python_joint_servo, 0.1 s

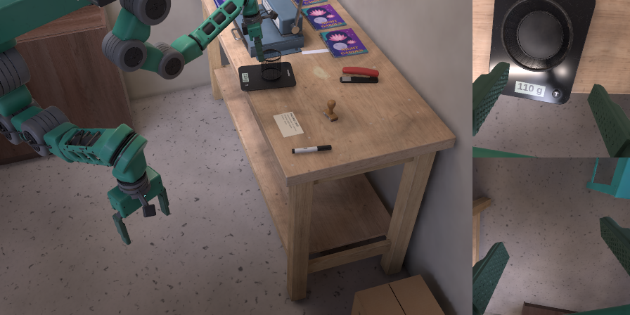R joints -4 1 92 25 106 164 110, 511 -202 297, 0 0 -100, 0 -100 0, 104. L joints 85 -40 79 71 139 130 98, 59 659 149, 11 13 -99, 74 -67 0, 89. Torso joints 410. Base. Camera 1219 -528 1221, -54 47 -70, 70 71 -6
right.servo_j([-0.066, 0.014, 1.607, 0.438, 1.852, 2.854, 1.918])
right.gripper.move(0.104)
left.servo_j([1.490, -0.692, 1.383, 1.248, 2.431, 2.262, 1.705])
left.gripper.move(0.089)
torso.move(0.410)
base.move(0.000, 0.000, 0.000)

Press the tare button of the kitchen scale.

right.servo_j([-0.066, 0.008, 1.596, 0.454, 1.858, 2.848, 1.924])
left.servo_j([1.460, -0.838, 1.421, 1.306, 2.308, 2.334, 1.674])
left.gripper.move(0.049)
torso.move(0.413)
